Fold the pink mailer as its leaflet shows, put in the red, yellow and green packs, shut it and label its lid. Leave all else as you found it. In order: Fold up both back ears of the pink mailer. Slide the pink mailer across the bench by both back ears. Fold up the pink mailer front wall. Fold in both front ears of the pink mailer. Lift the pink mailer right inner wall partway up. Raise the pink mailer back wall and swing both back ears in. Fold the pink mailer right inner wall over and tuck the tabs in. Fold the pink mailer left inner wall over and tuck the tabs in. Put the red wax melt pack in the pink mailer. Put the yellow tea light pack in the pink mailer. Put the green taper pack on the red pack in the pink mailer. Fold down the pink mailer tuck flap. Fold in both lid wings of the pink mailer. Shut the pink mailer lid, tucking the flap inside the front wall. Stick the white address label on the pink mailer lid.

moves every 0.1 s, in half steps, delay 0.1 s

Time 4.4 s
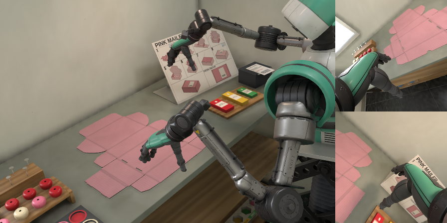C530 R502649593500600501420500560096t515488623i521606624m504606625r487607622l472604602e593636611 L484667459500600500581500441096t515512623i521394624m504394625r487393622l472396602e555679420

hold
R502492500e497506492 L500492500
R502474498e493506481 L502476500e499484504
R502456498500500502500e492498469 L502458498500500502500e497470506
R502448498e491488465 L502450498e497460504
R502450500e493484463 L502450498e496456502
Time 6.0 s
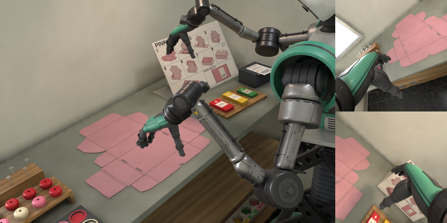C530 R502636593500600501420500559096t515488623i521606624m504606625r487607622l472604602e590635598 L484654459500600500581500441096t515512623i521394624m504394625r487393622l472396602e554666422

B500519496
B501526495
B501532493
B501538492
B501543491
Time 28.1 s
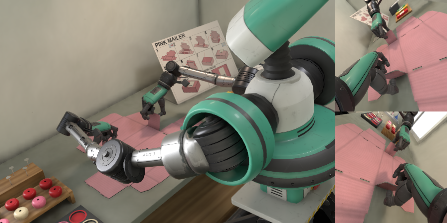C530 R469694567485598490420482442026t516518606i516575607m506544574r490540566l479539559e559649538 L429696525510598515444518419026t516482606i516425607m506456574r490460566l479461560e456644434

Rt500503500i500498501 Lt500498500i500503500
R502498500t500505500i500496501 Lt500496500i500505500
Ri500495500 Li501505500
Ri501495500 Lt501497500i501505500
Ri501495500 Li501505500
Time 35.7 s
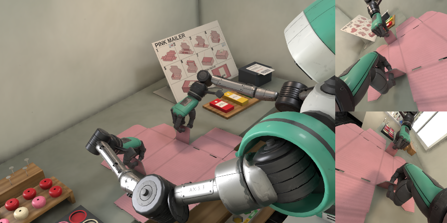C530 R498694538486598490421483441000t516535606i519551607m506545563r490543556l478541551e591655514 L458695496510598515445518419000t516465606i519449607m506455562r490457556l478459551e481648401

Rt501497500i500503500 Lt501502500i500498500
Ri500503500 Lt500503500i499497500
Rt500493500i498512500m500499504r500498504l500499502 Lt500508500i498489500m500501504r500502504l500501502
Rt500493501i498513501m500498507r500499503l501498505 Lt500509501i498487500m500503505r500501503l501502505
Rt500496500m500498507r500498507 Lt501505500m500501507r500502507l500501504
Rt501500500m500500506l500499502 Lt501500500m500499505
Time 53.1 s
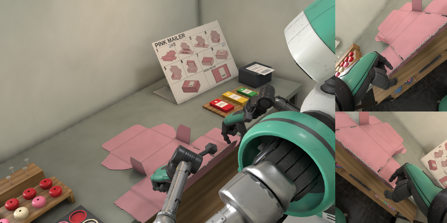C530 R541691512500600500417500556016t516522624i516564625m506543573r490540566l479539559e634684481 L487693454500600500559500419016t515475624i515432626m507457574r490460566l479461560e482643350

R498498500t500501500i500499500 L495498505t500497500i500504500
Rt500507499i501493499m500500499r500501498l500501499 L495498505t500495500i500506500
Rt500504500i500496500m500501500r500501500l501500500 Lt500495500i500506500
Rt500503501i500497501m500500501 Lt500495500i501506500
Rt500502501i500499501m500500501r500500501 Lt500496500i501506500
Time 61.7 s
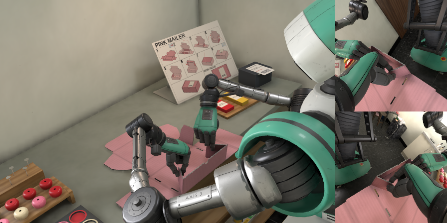C530 R522688505500600499472500404000t515539623i517551625m506545563r490543556l478542551e602662514 L493690474500600500405500468000t516461624i517449626m507455563r490457556l478458551e477647388

R512496527502532500500 L472496489500468500500
R513498524502532500500 L478498487500468500500
R515498520500532500500 L480498484500468500500e495490458
R514498518500528500500t503513495i502485493 L482498484500470500500t502486494i502516493
R509498511500518500500t501505499i501495498 L491498489500482500500t500495498i500506498
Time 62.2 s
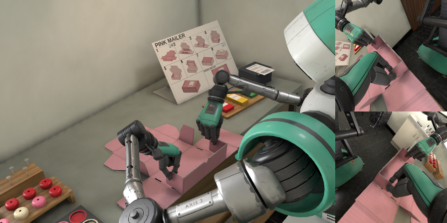C530 R525688511500600500446500416000t517539623i517551625m506545563r490543556l478542551e611663515 L486689471500600500418500443000t518461624i518449626m507455563r490457556l478458551e476646379

Rt499500500i501500500 Lt498500500i498500500
Rt499499500i501501500 L500500500t498501500i496499500
Rt499499500i500501500 Lt499502500i499499500
R500500500t499498499i499501499 Lt500502500i499498500
Rt499494499i499506499m500500502r500499501l500499501 Lt499505500i498489500m500501502r500501501l500501501
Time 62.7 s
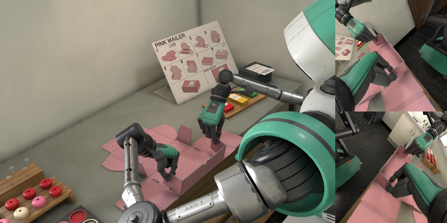C530 R525688512500600500442500419000t517537624i517555626m506545563r490543556l478542551e614663515 L485689470500600500421500439000t517464624i517448626m507455563r490457556l478458551e476645375

Rt498490500i498512499m500500504r500500503l501497503 Lt498510500i497482499m500501505r500500503
Rt499492501i499510500m500499504r500499504l500499504 Li498488498m500500506r500502506l501502505
Rt499497501i499505501m500499507r500498507l500499503 Lt498503500i499495499m500501507r500501503l501501504
R500494500500502500500t500501501m500500504l500499505 L500494500500498500500t499499500i500501500r500503504l501502504
R504464503500508500500m500501504r500499505l501499504 L498464496500492500500m500501504r500502504l500501504
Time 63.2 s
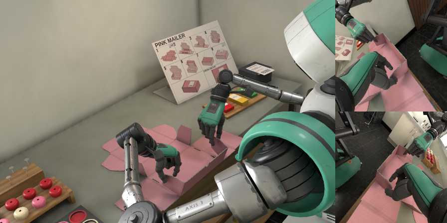C530 R526688512500600500442500419012t515527624i515565625m507544568r490541561l478540554e614663515 L485689470500600500421500439014t515473624i515433625m507456569r490459561l479460555e476645376

R509430507500516500500t500501500m500500502l501500504 L493430491500484502500l500500504
R513406510500522500500m500500502 L490408487500476502500t500499500m500500502
R513406510500524500500m500500502 L490406487500474500500r500499501
R507438507500516500500 L495438491r500499501
R502478504 L498476496498494500500
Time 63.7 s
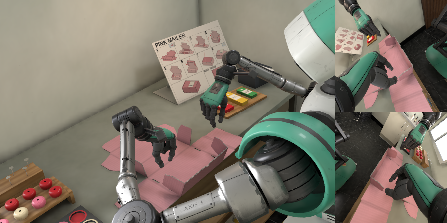C530 R528670514499600500430500428010t515529624i515565626m507544573r490540566l479539559e615659518 L483672468500600501431500427010t515471624i515435625m507457573r490460565l478461559e474639371

Lr500500501
hold
hold
hold
R500498498
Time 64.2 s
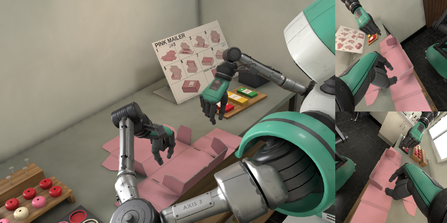C530 R528668514500600500429500430010t515529624i515565626m507544574r490540566l479539559e615658519 L483669468500600500433500426010t515471624i515435625m507457574r490460566l478461559e474638371

R500498498
hold
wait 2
Lt500507502i499490501m499499505r500500501
Lt499528501i499473499m498487524r499499514l501502506
Lt500549493i501452491m496454540r496476541l499494529
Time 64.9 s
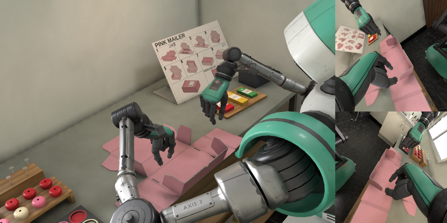C530 R528668514500600500429500430010t515529624i515565626m507544574r490540566l479539559e615658519 L483669468500600500433500426018t515476625i515429626m506456577r490460567l479461560e474638371

Lt499552484i504452485m497423529r494436545l494460545
Lt499537482i506465484m498427508r496413520l488423524
Li505482489m501456493r500434497l492425496
Lt501507493r503469489l496457481
Lr502491495l502486488
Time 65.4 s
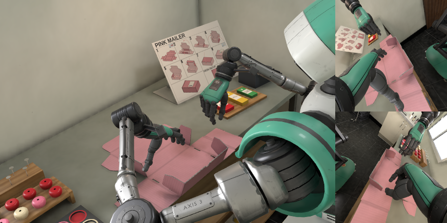C530 R528668514500600500429500430010t515529624i515565626m507544574r490540566l479539559e615658519 L483669468500600500433500426096t514534608i520372608m503371610r486374608l469384594e474638371

Lr501497498l501495494
Rt499495501i499506501
Rt499483502i499519502 Ll499497496
Rt500470501i500532500
Rt501466498i501533497
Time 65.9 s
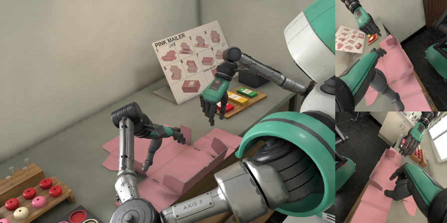C530 R528668514500600500429500430020t515523626i514572627m507544574r490540566l479539559e615658519 L483669468500600500433500426096t515536606i521371607m504370609r487369605l470377586e474638371

Rt501475497
Rt500487497
hold
hold
hold
R509506507498514502500t500510501i500495501 L509502519500498500500t500495505i500506505m500506505r500506505l502506506
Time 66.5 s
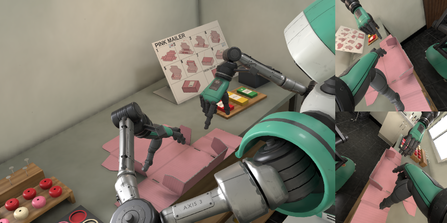C530 R528668514500600500429500430072t515488623i515605624m507544574r490540566l479539559e615658519 L483669468500600500433500426096t515536606i521371607m504370609r487369605l470377586e474638371

R516512514499528504500t500511501i500490501 L517504536500494500500t500489509i500512509m500512509r500512510l502511511
R521516519499534504500t500513501i500486501 L522506546500492500500t500488509i500513510m500513510r500513510l501512511
R521514519499534504500t500510497i499486494 L522506546502492500500t500491507i500512509m500512509r500513509l500511509
R519514520497534504500t500512490i500487487 L522506544502492500500t500494504i500511508m500512508r500513508l500510507e500502534
R518514518497534506500t501513483i501488483 L520506542500492500500t500496502i500513507m500513506r500512506
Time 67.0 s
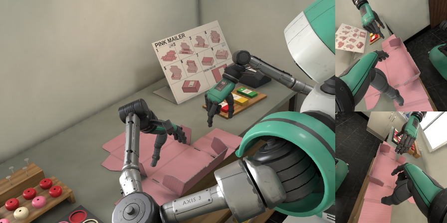C530 R531670518497600499415497447049t515503624i515589624m507544574r490540566l479539559e624660517 L487670476500600500437500422096t515524616i521384618m504383620r487383616l472391599e474640378

R518516518499536506500i501492489 L520506544500492500500t500496502i500508504m500506503
R521518519499536506500i501497495 L522510544500492500500t500495503i500506502m500505501r500505501l500502501
R521518519499536506500t500503497i500498499 L519516540502492502500t500492504i500504501m500504500r500504500
R521518519499536506500t499501501i500497499 L516524532502494502500t500494503
R520518516499536506500t500505499i501493498m500499498r500500498l500500498 L511536521500496500500t500494502r500501500l500499500
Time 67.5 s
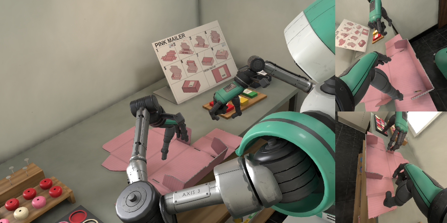C530 R536675523490600499403490477029t516516607i516576608m507544574r490540566l479539559e638662513 L492673487500600500443500418096t515516621i521400626m504396625r488397622l472399604e475641387

R520520516501534508500t500501499i500501500m500499501r500500501l500499500 L506546511t500495502
R522522513501534508500i500502501r500500501l500500501 L502558504t501500500i501494498
R522524513501532508500t500499500 L500566502t500498501i501495499
R520524512501532508500 L500570500
R519524510501530508500 L500570500i500497499
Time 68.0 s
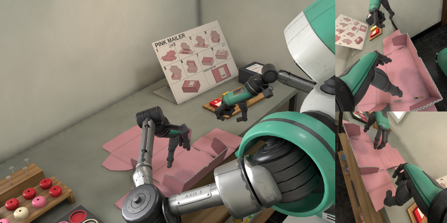C530 R541679526484599502401484505025t516518606i517575608m507543574r490540566l479539560e649664505 L493684490500600499444500417095t515511623i521402627m504398625r488398622l472399604e477646389

R519526508503530508500 L500564498
R519528508503530510500 L500556498e506514497
R519530508505530509500 L500548500e506510497
R521532507505532509500 L500542500
R523532505505532509500 L500532498
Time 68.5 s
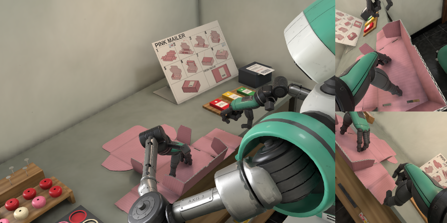C530 R545686529477597509408476531025t516518607i517575608m507543575r490540566l479539560e657669492 L494701490500600500444500417095t515509624i521398625m504398625r488398622l472399604e480651389

R521534507503532510500
R520534512503532510500 Lm499498502
R515532510503530510500
R509520507503520506500 Lt501498501m499498503
R502508504 Lm499497503
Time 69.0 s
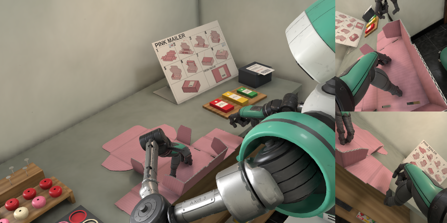C530 R551695531472594521425465556026t516518607i517575608m507543575r490540566l479539560e658676472 L494702491501600503444503417095t515509624i521398625m505400624r488398622l472399604e480652388

Lm499496503
hold
hold
L499528496t501498501m498495502
R497502504
R495504507 Lm498494502
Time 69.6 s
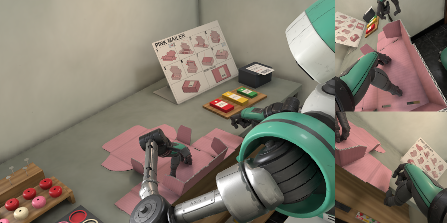C530 R552696532472593522427464558026t516518607i517575608m507543575r490540566l479539560e658677470 L494702491501600504444504417095t515509624i521398625m505400625r488398622l472399604e480652388

R495504507 Lt501498501
hold
hold
R498528502507506505500 Lm497493501
R500554502511512511500
